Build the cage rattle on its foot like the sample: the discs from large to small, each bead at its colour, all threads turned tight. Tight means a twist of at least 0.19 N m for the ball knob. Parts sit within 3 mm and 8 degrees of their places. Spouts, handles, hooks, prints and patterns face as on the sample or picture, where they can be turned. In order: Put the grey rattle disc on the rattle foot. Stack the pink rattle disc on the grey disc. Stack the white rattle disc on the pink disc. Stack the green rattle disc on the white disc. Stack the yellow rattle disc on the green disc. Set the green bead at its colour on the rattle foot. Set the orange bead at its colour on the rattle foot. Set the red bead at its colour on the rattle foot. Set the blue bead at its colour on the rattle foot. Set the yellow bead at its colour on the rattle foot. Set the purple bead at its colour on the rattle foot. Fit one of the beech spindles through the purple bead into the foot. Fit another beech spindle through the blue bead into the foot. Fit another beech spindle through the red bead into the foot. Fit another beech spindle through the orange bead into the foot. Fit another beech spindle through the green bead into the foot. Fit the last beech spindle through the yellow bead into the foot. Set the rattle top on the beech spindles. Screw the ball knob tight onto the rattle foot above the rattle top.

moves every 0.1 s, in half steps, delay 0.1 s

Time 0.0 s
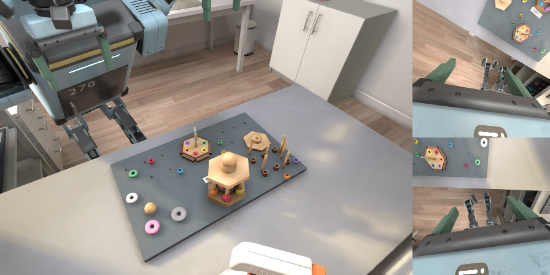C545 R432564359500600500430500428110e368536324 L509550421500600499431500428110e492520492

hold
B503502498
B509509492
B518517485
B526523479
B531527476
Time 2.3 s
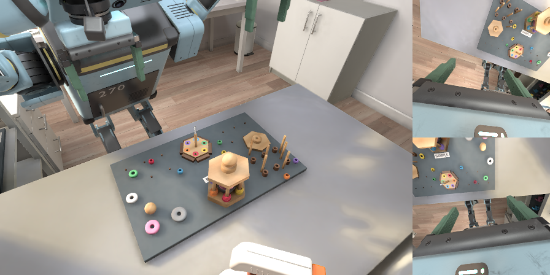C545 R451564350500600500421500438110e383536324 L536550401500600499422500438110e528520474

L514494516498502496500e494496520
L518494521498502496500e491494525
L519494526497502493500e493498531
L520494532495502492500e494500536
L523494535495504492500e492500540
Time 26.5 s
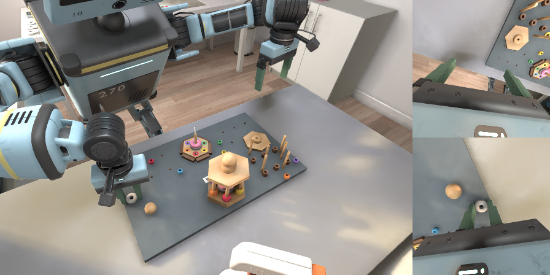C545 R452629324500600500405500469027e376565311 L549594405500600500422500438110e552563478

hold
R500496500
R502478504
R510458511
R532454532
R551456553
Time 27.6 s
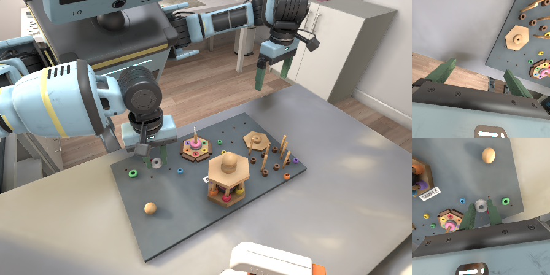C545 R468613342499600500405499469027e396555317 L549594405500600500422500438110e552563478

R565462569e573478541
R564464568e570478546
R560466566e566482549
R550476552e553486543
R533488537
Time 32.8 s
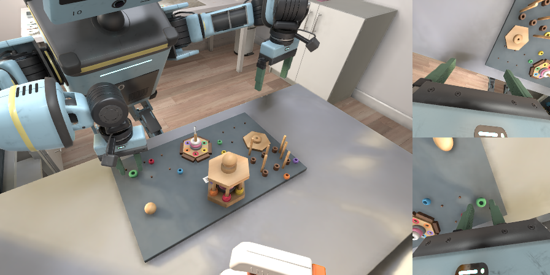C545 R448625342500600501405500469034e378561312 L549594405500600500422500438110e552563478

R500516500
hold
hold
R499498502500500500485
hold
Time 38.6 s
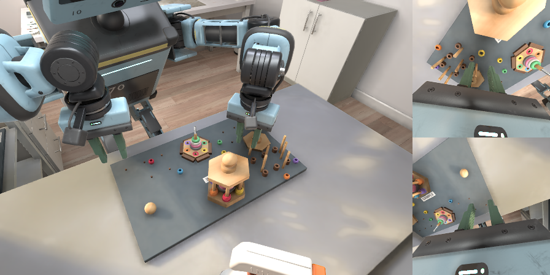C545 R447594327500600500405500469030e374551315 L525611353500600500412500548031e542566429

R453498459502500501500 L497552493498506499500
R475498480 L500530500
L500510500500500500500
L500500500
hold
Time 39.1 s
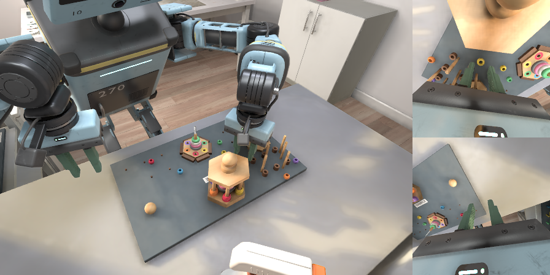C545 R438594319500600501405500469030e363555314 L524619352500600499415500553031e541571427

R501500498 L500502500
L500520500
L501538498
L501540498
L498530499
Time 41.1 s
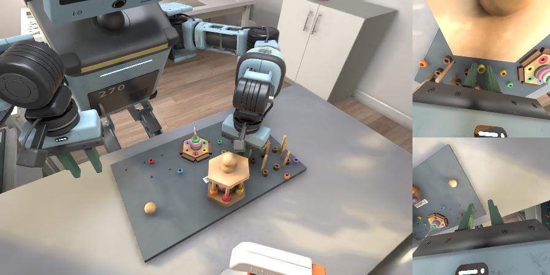C545 R438594319500600501405500469030e363555314 L523624352500600499415501553019e542573427

L430424529
L423430532
L418442533
L415454534e483464489
L427474530
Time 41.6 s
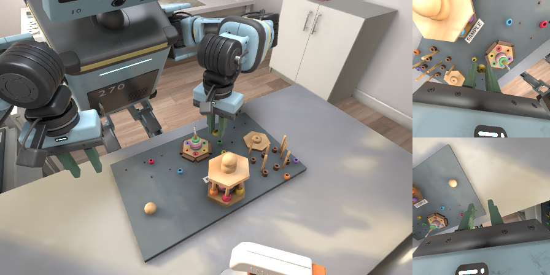C545 R438594319500600501405500469030e363554314 L502604360500600499415501553019e540562427

L446490523
L471496512
hold
hold
hold
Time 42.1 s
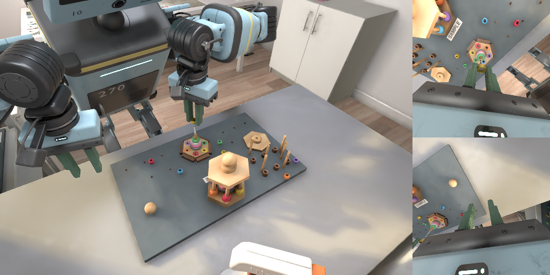C545 R438594319500600501405500469030e363555314 L490600365500600499415500553019e537558425

L500512500
L500522500
L501528498
L501532498
L500542500
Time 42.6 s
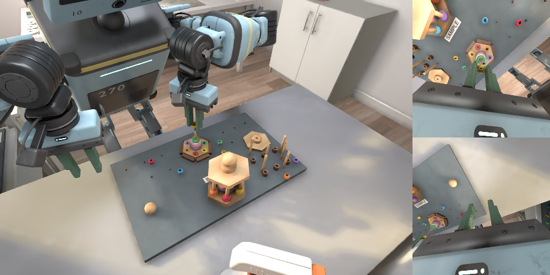C545 R438594319500600501405500469030e363555314 L490605365500600499415500553019e538561425

L499548502
L500542500
L500532500
L500516500
hold
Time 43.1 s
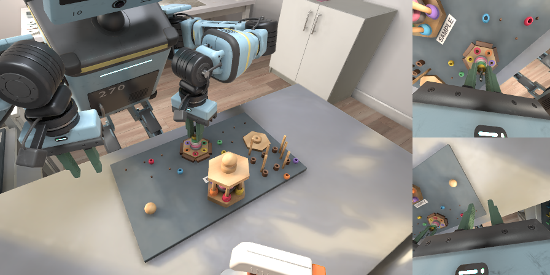C545 R438594319500600501405500469030e363555314 L490615365500600499415500553019e539567425

hold
L500500500500500500510
L500500500500500500507
hold
hold
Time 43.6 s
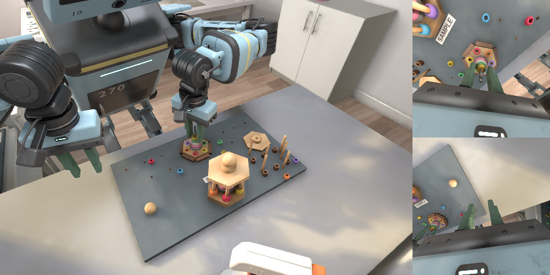C545 R438594319500600501405500469030e363555314 L490616365500600499415500553026e539567425

L500496500
Re500500500 L500474500e497480501
L501452498e495468504
Re501492503 L504436500
L515438507
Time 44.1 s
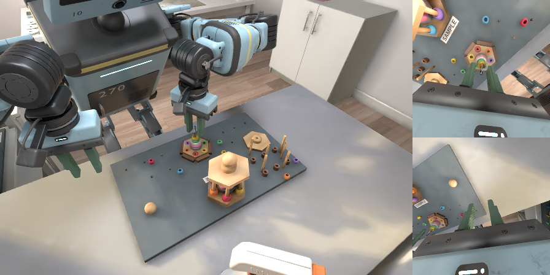C545 R438594319500600501405500469030e363555314 L490609365500600499415500553026e539563425

L546474517
L573522527
L578554530
L567566525
L542566517
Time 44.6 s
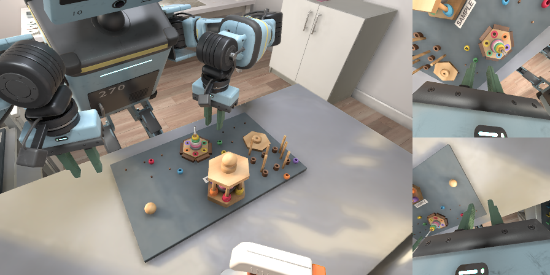C545 R439594319500600500405500469030e363554314 L505610371500600499415500553026e545564435

L517556506
L503532502
L500510500
hold
hold
L500518500e500500500
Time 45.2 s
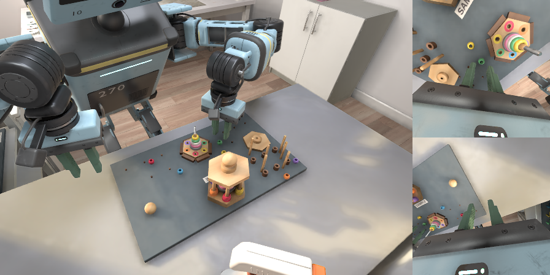C545 R438594319500600501405500469030e363554314 L509620372500600499415500553026e548571440

L500536500
L502538501
L500530500
L500516500
L500504500
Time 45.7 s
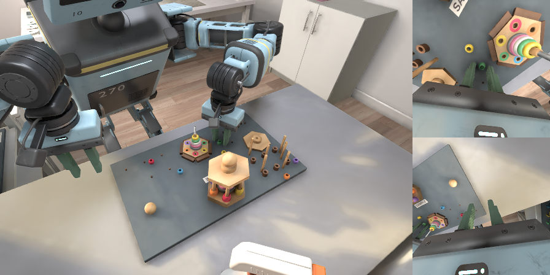C545 R438594319500600501405500469030e363554314 L510627372500600499415500553026e548574440

hold
L500500500502500501485
hold
hold
hold
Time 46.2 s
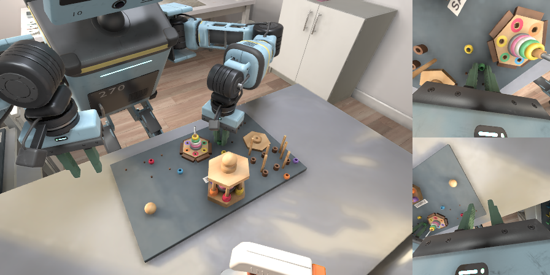C545 R438594319500600501405500469030e363554314 L510628372500600500415500553015e548574439

hold
L500500500500500500495
L500500500500500500504
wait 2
L494486499500502500500
L483474497498504499500
L465470492498508499500
L448474489501510498500
L450482490501510498500
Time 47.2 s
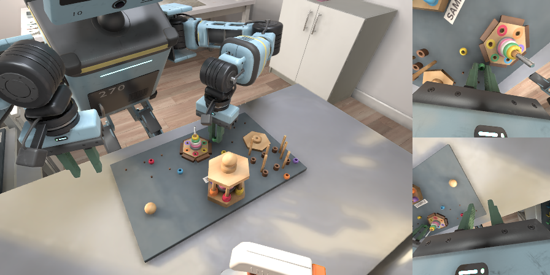C545 R438594319500600500405500469030e363554314 L506623371500600499417500556015e547572437

L464492494500508500500
L483498497
hold
L500500500
hold
L500502500
L500508500
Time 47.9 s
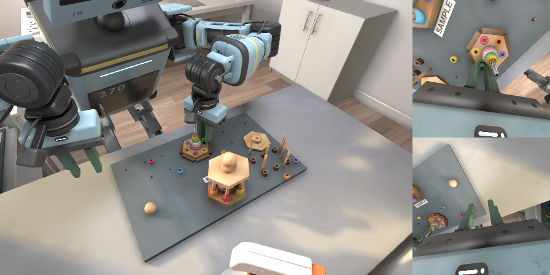C545 R438594319500600501405500469030e363554314 L497621370500600500420501560015e544571431

L500514500e500502500
L500514500e500502500
L500512500e500502500
L500508500
hold
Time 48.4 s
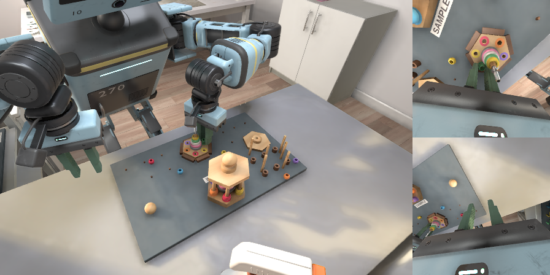C545 R438594319500600501405500469030e363554314 L497624370501600500420501560015e544572431

hold
L500500500500500500510
L500500500500500500506
hold
hold
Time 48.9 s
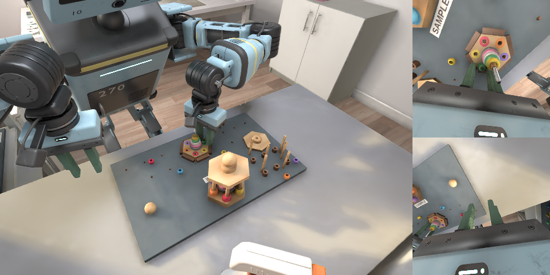C545 R438594319500600501405500469030e363554314 L497624370500600500420501560021e544572431

L502496501
L506478499
L514458492500498500500
L539450475500496500500
L568454460500494500500
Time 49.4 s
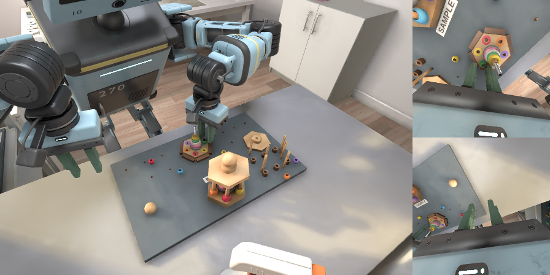C545 R438594319500600501405500469030e363554314 L499619369500600500420501560021e544570432

L584460453502492501500
L588464449500492500506e494482491
L588470449500492500500e488484485
L590478447498492499500e484490476
L590488447498492499500e481498469
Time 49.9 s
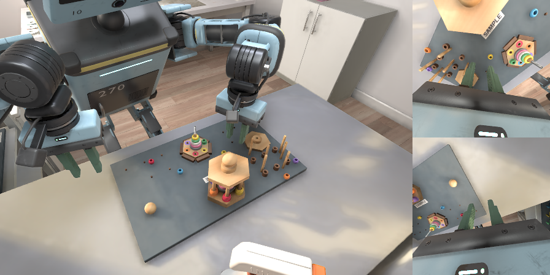C545 R438594319500600500405500469030e363554314 L521608357499600500416499554027e542566430

L592494447498492499500e475498461
L587504451499494497500e469500455
L581510454499494497500e462502448
L568524460499494497500
L553544467499494497500
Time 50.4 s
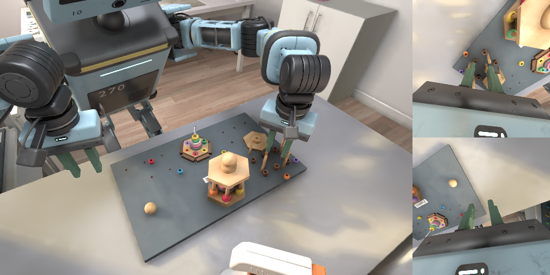C545 R438594319500600500405500469030e363554314 L543607345499600500413499549027e534565419

L534558479
L515556491500498500500
L504540498
hold
hold
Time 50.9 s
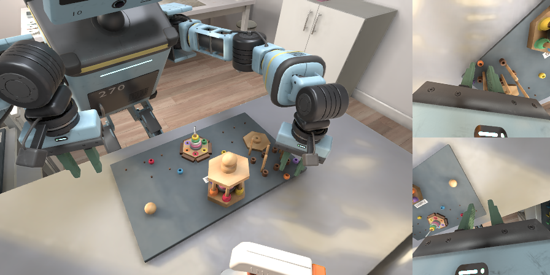C545 R438594319500600500405500469030e363554314 L553619339499600500411499546027e529572412

L501500498
hold
hold
L500512500
L500530500498500499500
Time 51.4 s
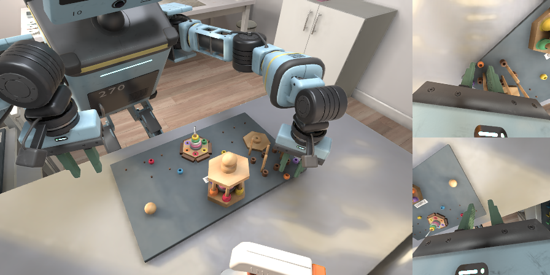C545 R438594319500600501405500469030e363554314 L553620339499600500411499545027e529572412

L500538500
L500532500
L498520499
L500508500
hold
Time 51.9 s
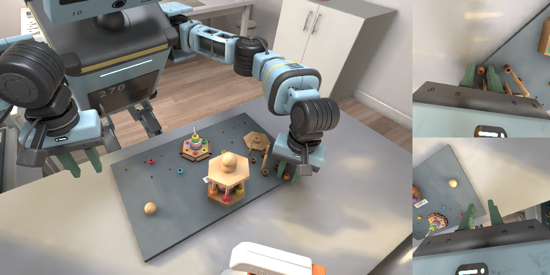C545 R438594319500600501405500469030e363554314 L553628338500600499411500545027e531576413

L500500500500500500484
hold
hold
hold
hold
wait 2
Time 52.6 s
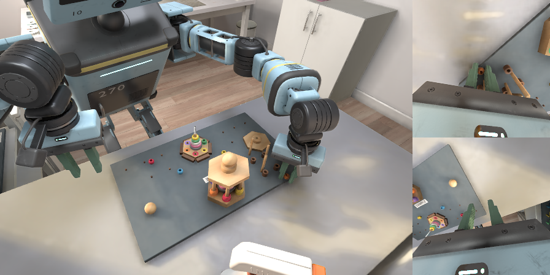C545 R438594319500600501405500469030e363554314 L553628339500600499411500546016e531577413

hold
L500478500500500500494
L500454500
L500440500
L498438499
L492434502e491460499
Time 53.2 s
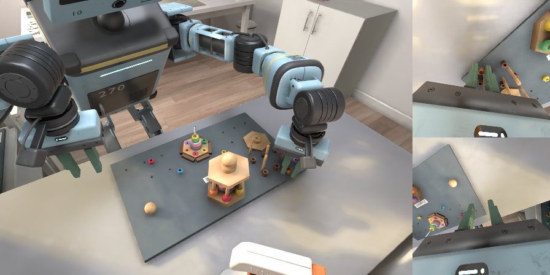C545 R438594319500600501405500469030e363554314 L553620339500600499411500545015e530573412

L481436507501502498500
L458456514500504500500
L438480520500504500500
L431494523500506500500
L434498522
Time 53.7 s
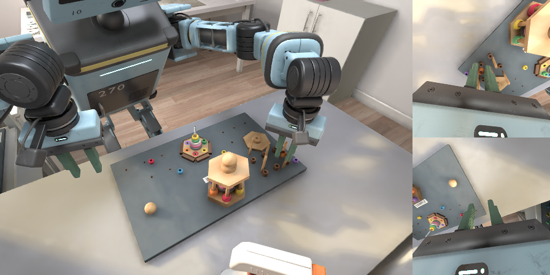C545 R438594319500600501405500469030e363554314 L544606341501600499412501547015e533565417

L441502519501504503500e516498520
L444504517501504503500e511498512
L446504518502504501500e506500513
L444506517502504501500e505500508
L444504517500504500500e504498505
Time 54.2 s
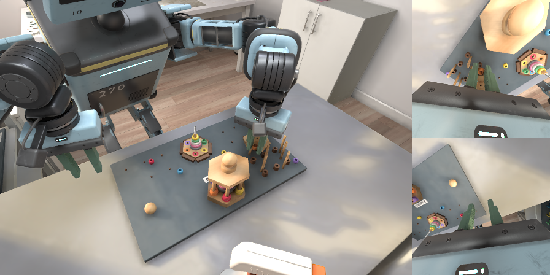C545 R438594319500600501405500469030e363554314 L527607347500600500414501551015e537565422

L446504518500504500500e504500505
L446502518e502500504
L444504517500504500500e500500500
L444504517500504500500e498498499
L444502517501504503500e496496495
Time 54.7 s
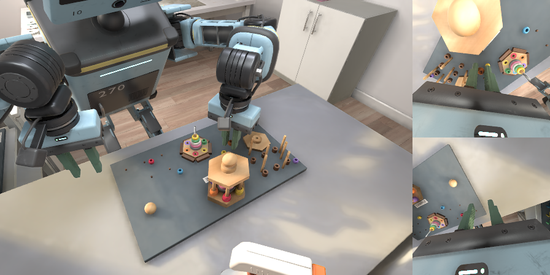C545 R438594319500600501405500469030e363554314 L512608351501600499416501554015e538565423

L444502517501504503500
L444504517500504500500
L446506518500504500500
L446504518500504500500
L443512519500504500500
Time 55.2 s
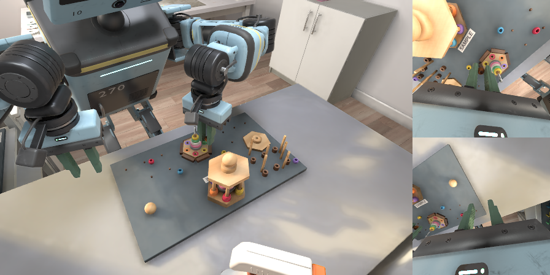C545 R438594319500600501405500469030e363554314 L497609356500600499418501557015e537565422

L441530519502504501500
L447546516502504501500
L470554510e496520491
L491546504
L500522500
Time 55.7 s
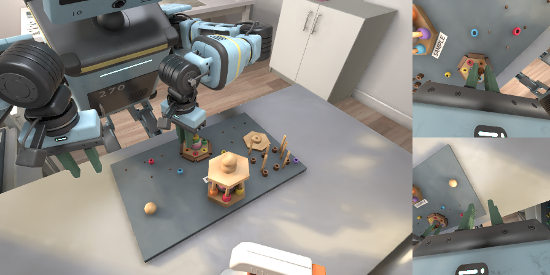C545 R438594319500600501405500469030e363554314 L483618360500600500420500560015e535568418

L500506500
hold
hold
L500506500
L500512500
L500516500
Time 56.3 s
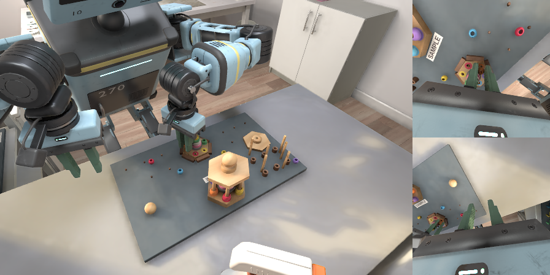C545 R438594319500600501405500469030e363554314 L483622360500600500420500560015e535570418

L500512500
L500508500
hold
hold
hold
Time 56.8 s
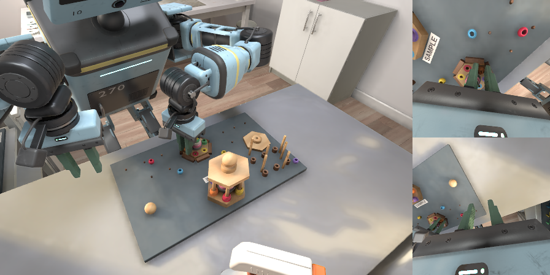C545 R438594319500600501405500469030e363554314 L483624360500600500420500560015e535571418

L500500500500500500510
L500500500500500500506
hold
hold
L500486500
L500464500
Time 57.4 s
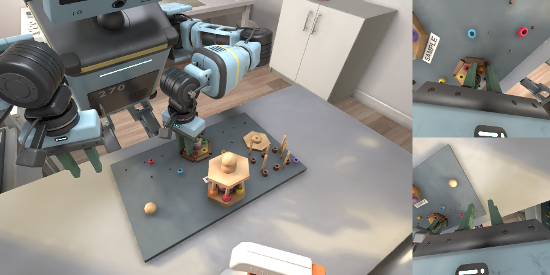C545 R438594319500600501405500469030e363554314 L483624360500600500420500560021e535571418

L500446500
L501438498
R505508510 L506434501e496460507
R518520528 L512430507500496500500
R531534548499500502497 L531438522500488500500
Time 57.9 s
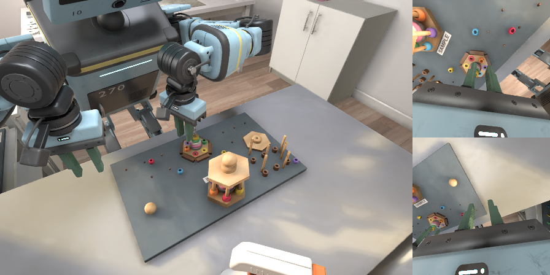C545 R439595321500600501405500469030e363554314 L484608361500600500420500560021e534564419

R542548564 L560456540500480500500
R549556573 L580474553500474500500
R550556574 L589484558500474500500e548500582
R548556575 L589488558500474500500e545500590
R546554574 L590490559500474500500e537504587
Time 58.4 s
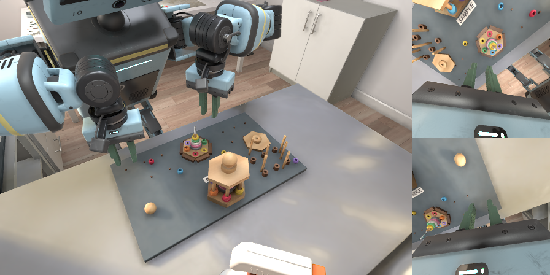C545 R451609339499600500405499469027e377556313 L503599373500600499409500542021e543560434

R541552563e561508508 L592490560501472498500e533506587
R529546544 L590490559501472498500e525508581
R516532527 L590488559500474500500e519506583
L588490560500474500500
L588488560500474500500
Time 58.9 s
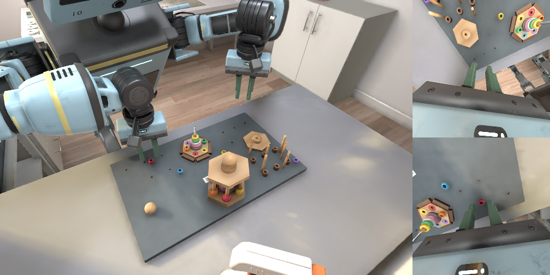C545 R459620352499600500405499469027e392559315 L525596388500600499402500520021e551562459

L589490558500474500500
L579492552501476498500
L560494540501482498500
L539494524501488498500e498498525
hold
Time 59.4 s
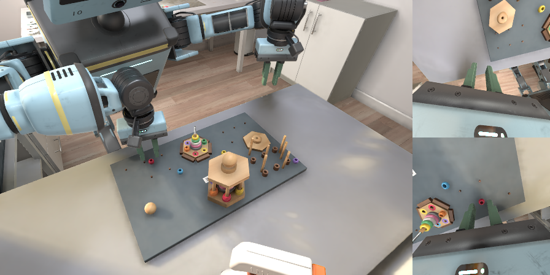C545 R459620352499600500405499469027e392559315 L547593403500600499400500497021e553565476

R500502500 L502500501500500500500
hold
hold
R500518500
R500536500
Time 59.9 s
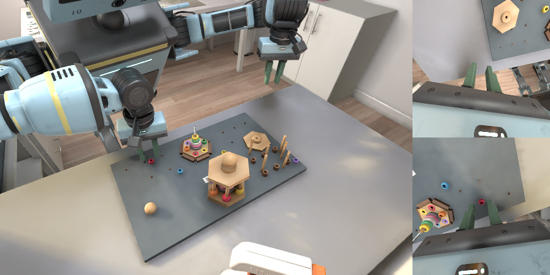C545 R459621352499600500405500469027e392558315 L549593404500600499400500495021e553565477

R501538498 L501500498
R501528498
R500516500
hold
hold
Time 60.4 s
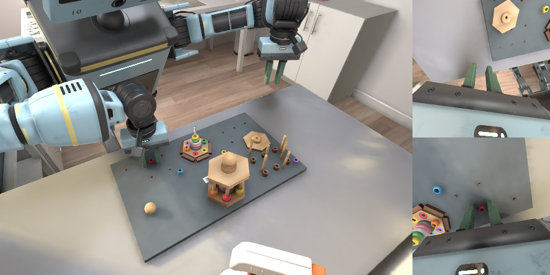C545 R459628352499600500405499469027e393563314 L549593404501600499400500495021e553565477

R500500500500500500484
hold
hold
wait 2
R500500500498500499495
R500500500498500499504
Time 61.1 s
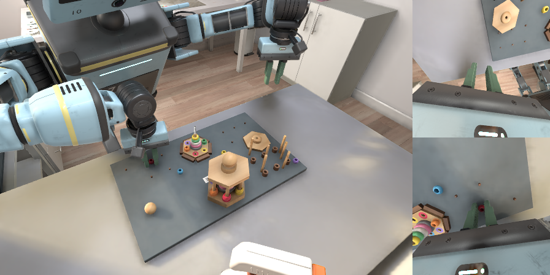C545 R459628352499600500405499469015e393563314 L549593404501600499400500495021e553565477

hold
hold
R517484503
R536472506
R549474509
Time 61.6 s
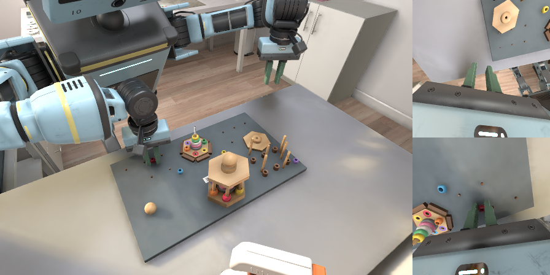C545 R462626352500600500405500469015e394562315 L549593404501600499400501495021e553565477

R553482510
R556484509
R557484510
R576480514e563488535
R591480517501500498500
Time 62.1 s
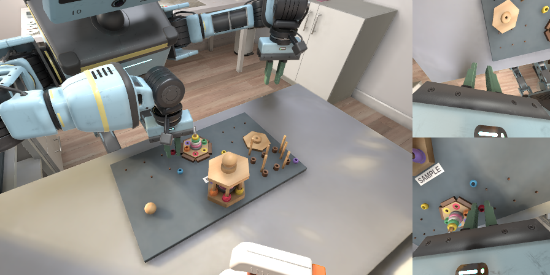C545 R475621355499600500405499469015e407560320 L549593404501600499400501495021e553565477

R574498513
R543518506
R518518502
R504506500500500500500
hold
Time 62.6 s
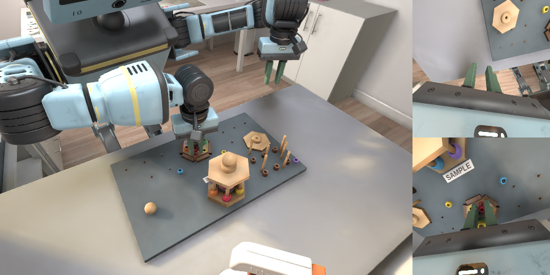C545 R491621358500600500405500469015e420561328 L549593404501600499400501495021e553565477

hold
R498506499
R498514499
R500516500
R500512500
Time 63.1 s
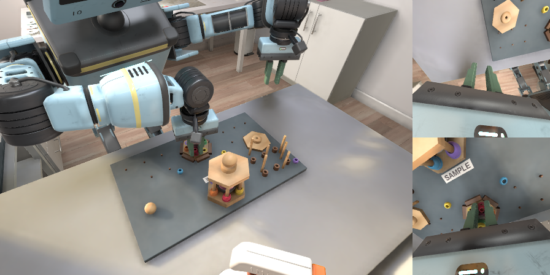C545 R491623358500600500405500469015e420562327 L549593404501600499400500495021e553565477

R499508502
hold
R500500500
hold
R500500500500500500510
R500500500500500500507
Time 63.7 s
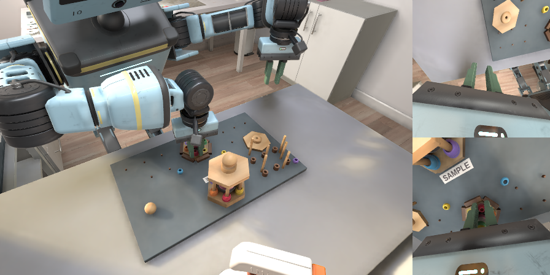C545 R491625358500600500405500469015e420563327 L549593404501600499400500495021e553565477

hold
hold
R500496500
R498478496
R489462488
